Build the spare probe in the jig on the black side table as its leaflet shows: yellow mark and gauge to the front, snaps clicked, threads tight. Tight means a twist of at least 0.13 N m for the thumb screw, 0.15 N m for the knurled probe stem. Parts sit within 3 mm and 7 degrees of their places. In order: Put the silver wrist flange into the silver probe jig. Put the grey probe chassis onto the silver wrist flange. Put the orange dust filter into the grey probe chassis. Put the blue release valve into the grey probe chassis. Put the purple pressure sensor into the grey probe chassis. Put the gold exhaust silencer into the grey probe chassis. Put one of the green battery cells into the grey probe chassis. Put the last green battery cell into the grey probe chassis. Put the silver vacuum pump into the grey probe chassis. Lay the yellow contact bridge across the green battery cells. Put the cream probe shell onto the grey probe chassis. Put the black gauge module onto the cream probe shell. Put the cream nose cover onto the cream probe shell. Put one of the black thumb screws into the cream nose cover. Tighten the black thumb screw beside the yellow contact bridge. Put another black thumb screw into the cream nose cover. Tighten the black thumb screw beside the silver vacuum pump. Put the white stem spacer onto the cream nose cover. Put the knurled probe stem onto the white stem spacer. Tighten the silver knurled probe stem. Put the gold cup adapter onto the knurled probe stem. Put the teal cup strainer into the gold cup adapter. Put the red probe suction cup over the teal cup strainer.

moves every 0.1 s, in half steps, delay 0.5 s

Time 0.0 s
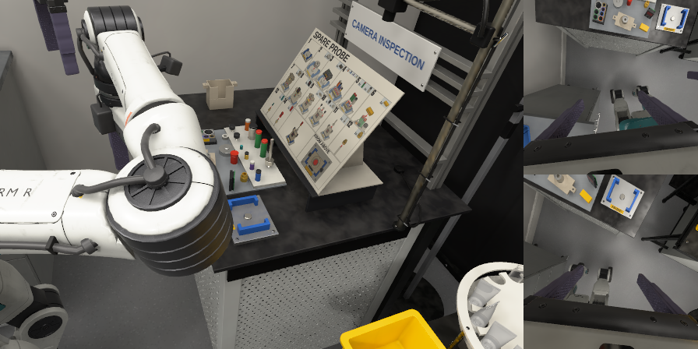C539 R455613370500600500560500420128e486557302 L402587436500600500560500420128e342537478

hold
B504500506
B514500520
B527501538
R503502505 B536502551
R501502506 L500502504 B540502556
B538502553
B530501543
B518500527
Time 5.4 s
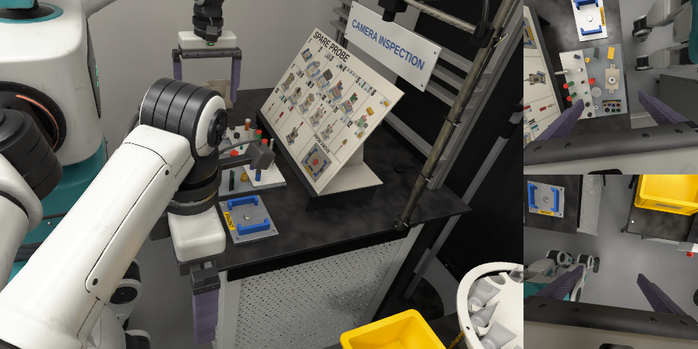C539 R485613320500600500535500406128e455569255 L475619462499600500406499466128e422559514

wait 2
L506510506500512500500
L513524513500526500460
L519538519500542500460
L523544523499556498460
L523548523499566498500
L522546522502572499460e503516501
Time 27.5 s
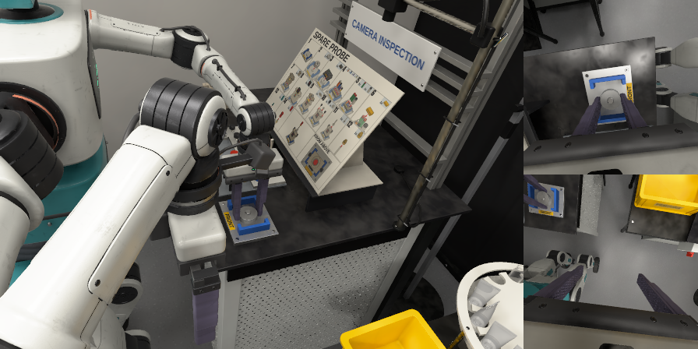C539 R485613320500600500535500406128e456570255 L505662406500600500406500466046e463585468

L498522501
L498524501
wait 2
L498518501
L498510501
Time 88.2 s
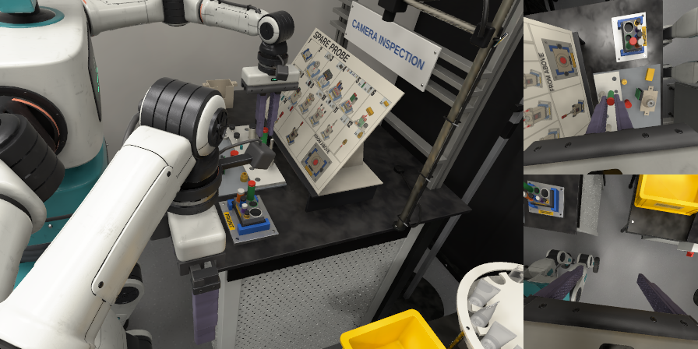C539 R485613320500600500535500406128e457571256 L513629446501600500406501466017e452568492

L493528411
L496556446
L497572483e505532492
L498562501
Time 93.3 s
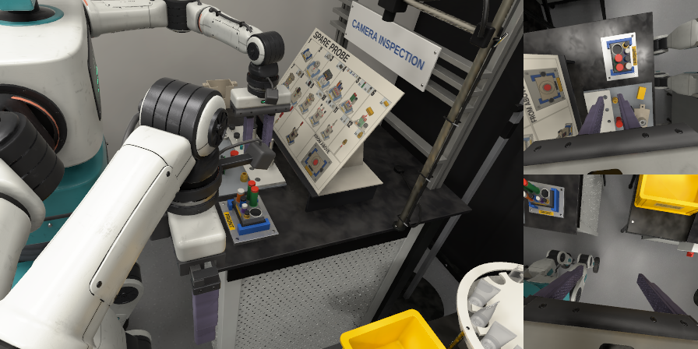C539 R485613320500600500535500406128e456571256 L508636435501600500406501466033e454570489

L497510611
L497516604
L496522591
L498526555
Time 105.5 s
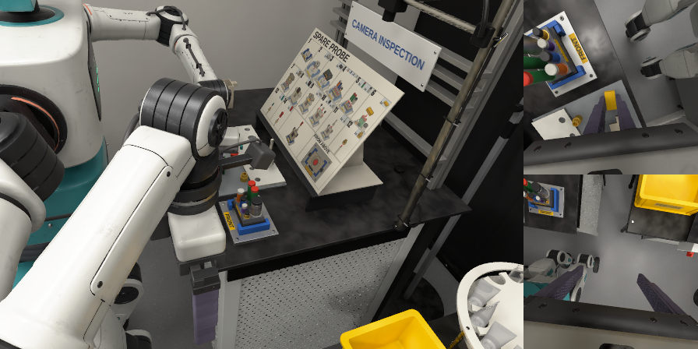C539 R485613320500600500535500406128e456571256 L481662431500600500400500494023e447583496

L570448449500480500500
L568466450500484500500
L560484457499488498500
L537506476501492497500
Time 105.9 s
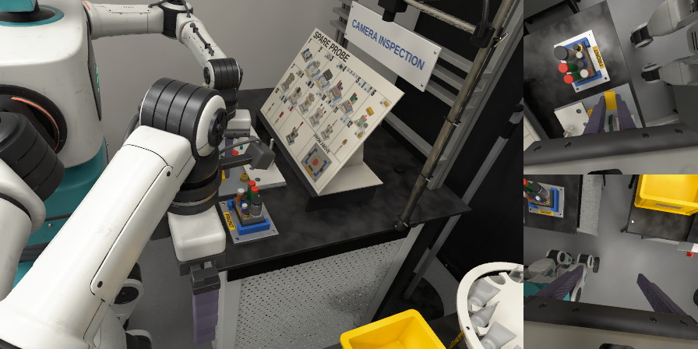C539 R485613320500600500535500406128e456571256 L488647425500600500401500484023e452575491

L512520493
L500518500499500498500
hold
hold
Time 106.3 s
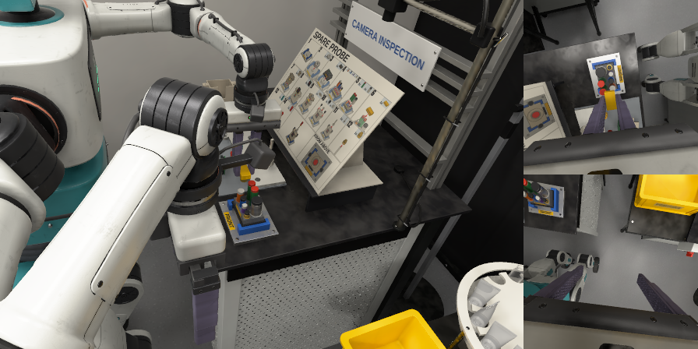C539 R485613320500600500535500406128e457571256 L503636414499600500405499469023e462570476

hold
hold
hold
hold
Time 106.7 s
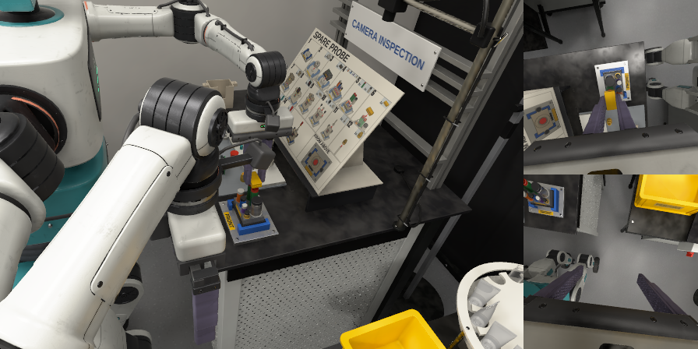C539 R485613320500600500535500406128e456571256 L507638410500600500406500466023e464571471

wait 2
L501502502
L500504500
L500508500
L502510499
L502510499
L500510500
L498510501
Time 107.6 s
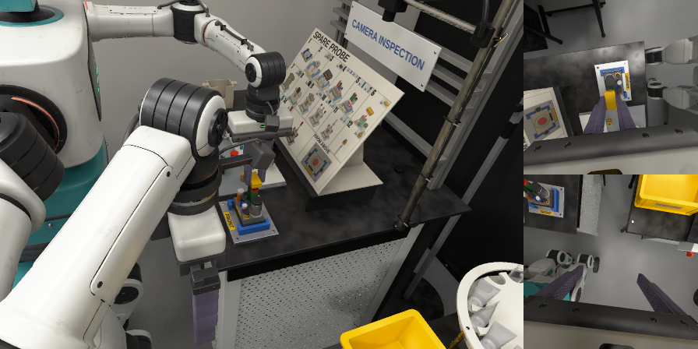C539 R485613320500600500535500406128e456571256 L507638411500600500406500466023e464571472

L498512501
L500510500
hold
L500500500
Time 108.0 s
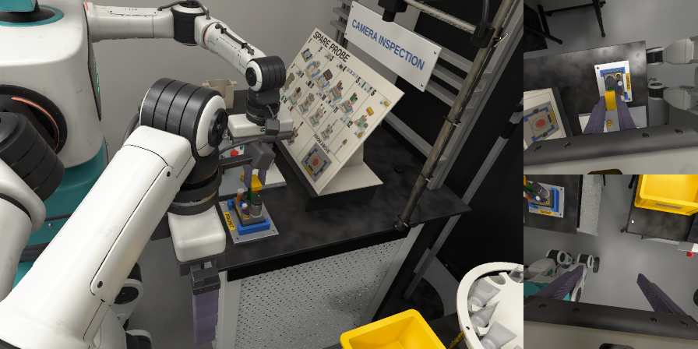C539 R485613320500600500535500406128e456571256 L508640411500600500406500466023e464572471

hold
hold
hold
hold
hold
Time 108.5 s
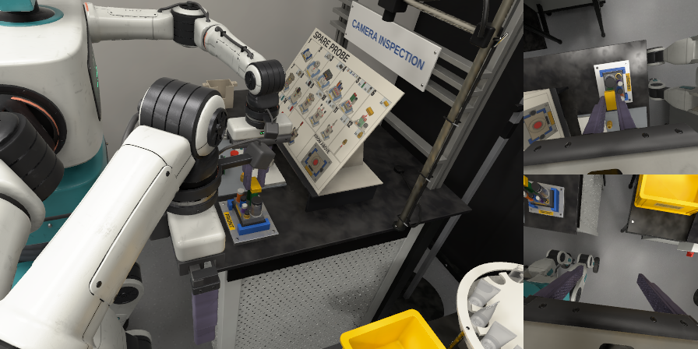C539 R485613320500600500535500406128e456571256 L508642411500600500406500466023e464573471

L500500500500500500510
L500500500500500500509
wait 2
L500490500
L499470503
L495462522500494500540
L484472563500486500500
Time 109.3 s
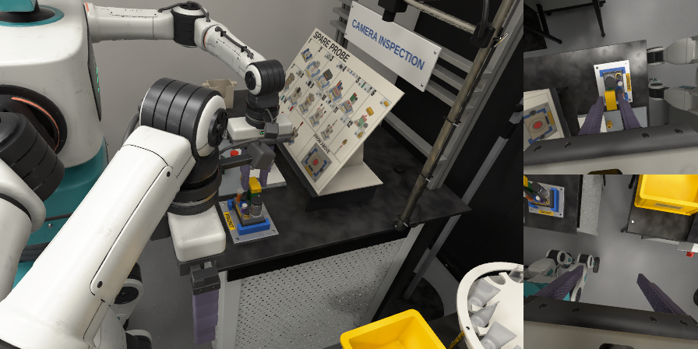C539 R485613320500600500535500406128e456571256 L508642411500600500406500466033e464573471

L478484595500480500500
L475490606500474500500
L475494606500470500500e442496579
L474496604501468502500e442494570
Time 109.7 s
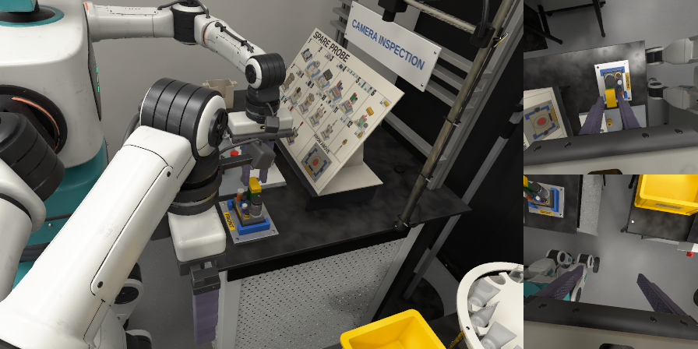C539 R485613320500600500535500406128e456571256 L507638411500600500406500466032e464572472

L476498603501466502500e439498565
L475498602499464503500e438498556
L475498602499462503500e436498553
L476500601500462500500e438498544
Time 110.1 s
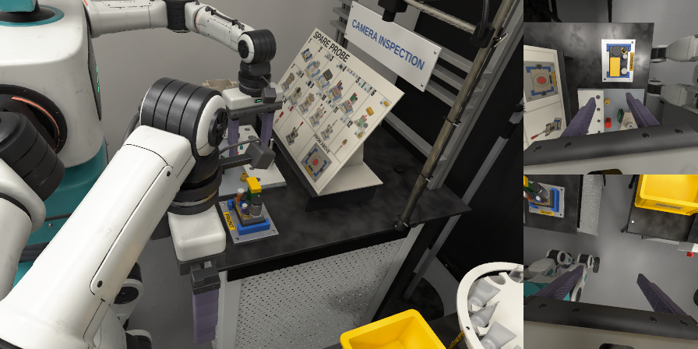C539 R485613320500600500535500406128e456571256 L503634432501600500414501450072e456570487

L476500601502460499500
L475500599501460502500
L475500599501460502500
L476502601501460502500
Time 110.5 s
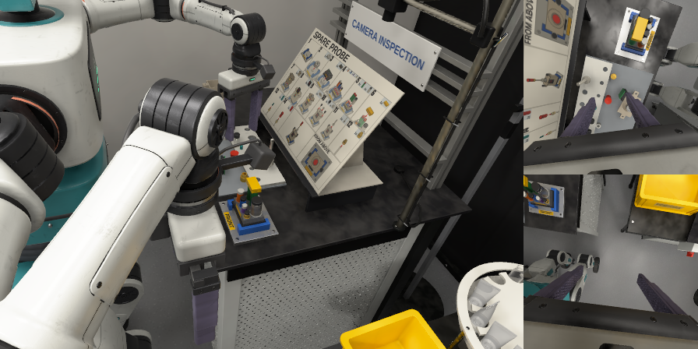C539 R485613320500600500535500406128e456571256 L498634455500600499430500429072e442570502

L476502601501460502500
L476502601502460499500
L475502602502462499500e454496516
L475502602500462500500e461494512
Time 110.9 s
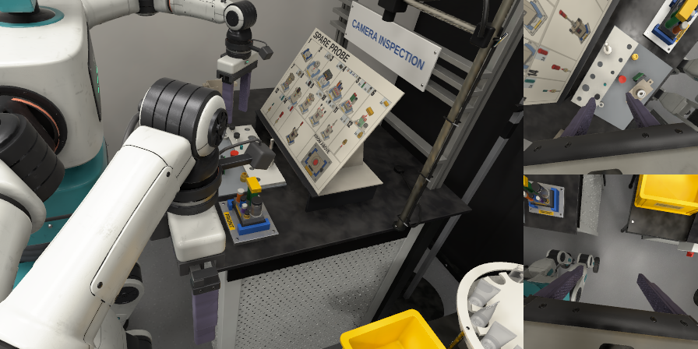C539 R485613320500600500535500406128e456571256 L493634475500600499452500412072e428570512

L476502601500464500500e467498508
L475504602503466501500e474502507
L476504603503468501500e480502505
L475506606500470500500e488500503
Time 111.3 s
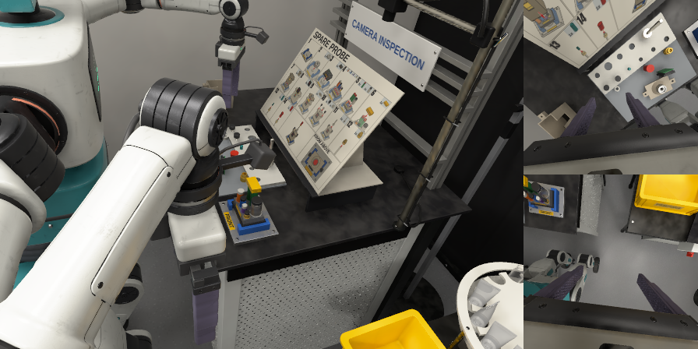C539 R485613320500600500535500406128e456571256 L488634500500600500485500401072e416571517

L476508603500472500500e494500501
L477512598503476501500e502502499
L483518576503484501500
L493526539
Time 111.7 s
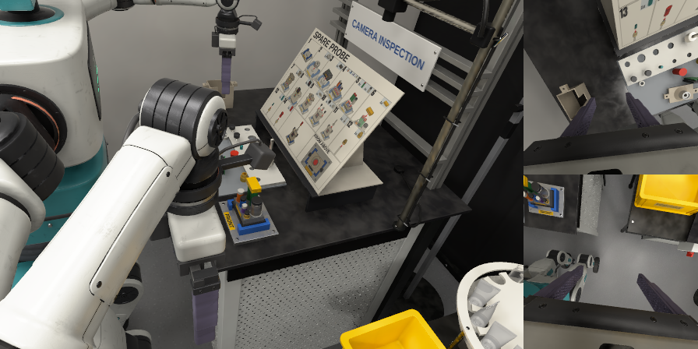C539 R485613320500600500535500406128e456571256 L482635523500600500512500401072e408570519

L499524510502498499500
L500512500
L500502500
hold
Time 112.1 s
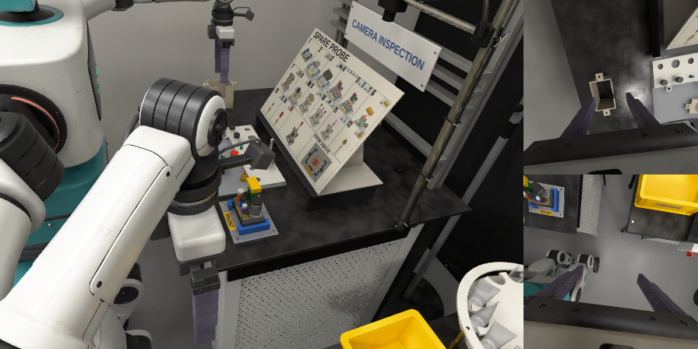C539 R485613320500600500535500406128e456571256 L477637545500600499532499405072e407571519

hold
hold
hold
hold
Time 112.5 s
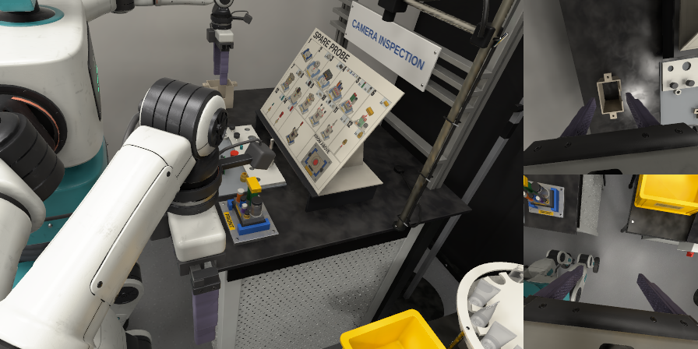C539 R485613320500600500535500406128e456571256 L477641548500600499533499406072e407572519

L500514500
L500530500500502500500
L500550500
L500564500
L500568500
L500562500
L500546500
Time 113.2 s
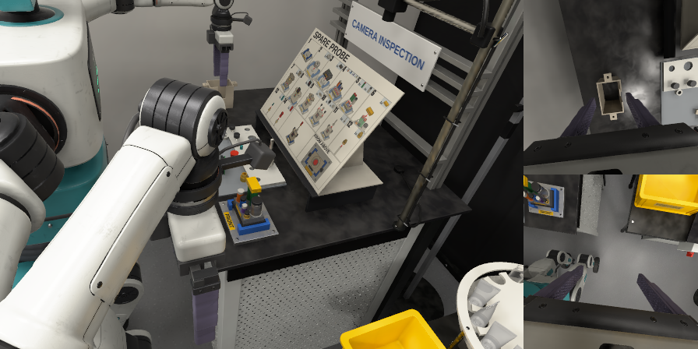C539 R485613320500600500535500406128e456571256 L477643548500600500533500406072e407572519

L500530500
L500514500
hold
hold
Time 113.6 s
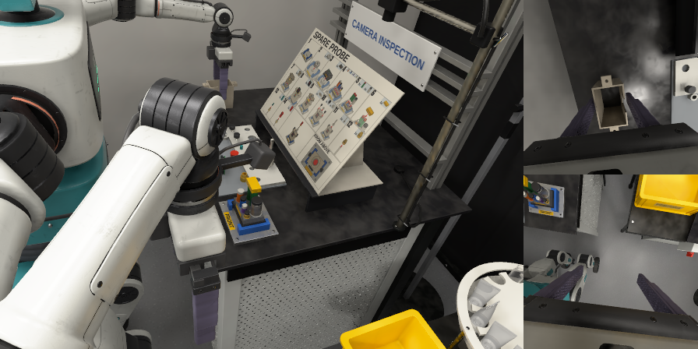C539 R485613320500600500535500406128e456571256 L477655548500600500533500405072e408577518

L500500500500500500474
hold
hold
hold
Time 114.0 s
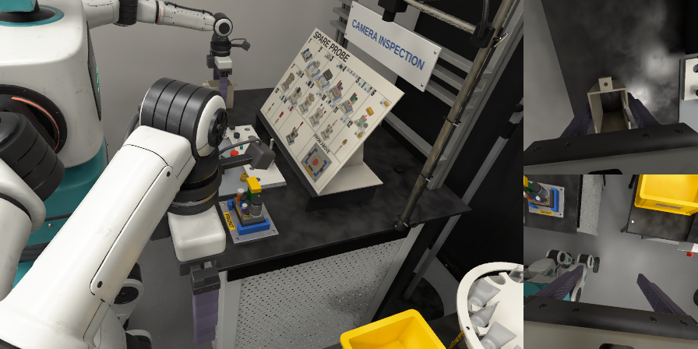C539 R485613320500600500535500406128e456571256 L477662548500600500533500405072e409580518

hold
hold
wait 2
L505486485500502500500
L507472465500506500500e489482504
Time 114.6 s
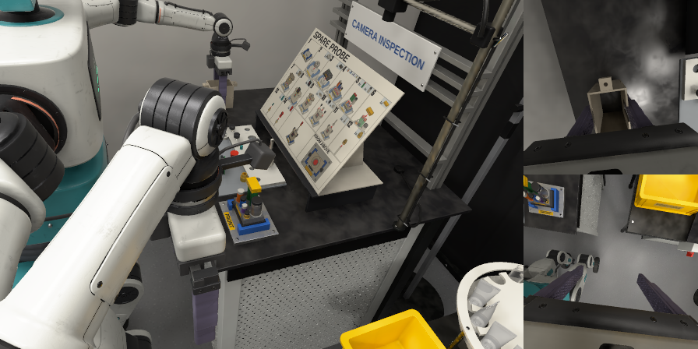C539 R485613320500600500535500406128e456571256 L477662548500600500533500405057e409580518

L515466435500514500500e489480504
L520468409500520500500e490486503
L522470398500526500500e497490502
L523472395498530501500e509492499
L522472393498532501500e517492497
L523474395498532501500e523492496
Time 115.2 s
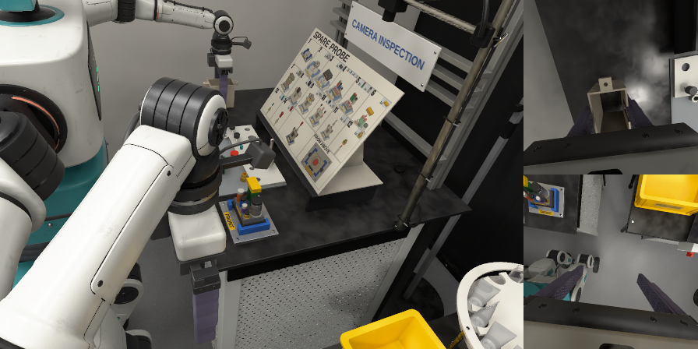C539 R485613320500600500535500406128e456571256 L478659544500600500530500405057e408578518

L521476396498534501500
L522476398498536501500
L524476399498538501500
L522478398498540501500
